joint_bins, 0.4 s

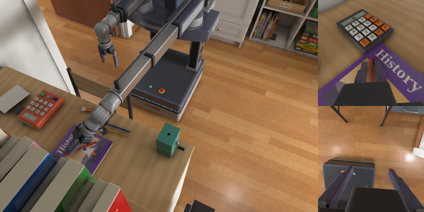R joints 1 2 12 0 -90 -1, 465 -179 709, 0 0 -100, 0 -100 0, 80. L joints -4 233 228 30 -53 -44, 1044 -1 781, 57 -45 -69, -61 -79 1, 17. Torso joints 458. Camera 1251 530 1729, -51 -25 -82, -43 90 0

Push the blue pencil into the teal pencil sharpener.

128 128 128 128 128 128 255 135 118 118 157 128 150 53 128
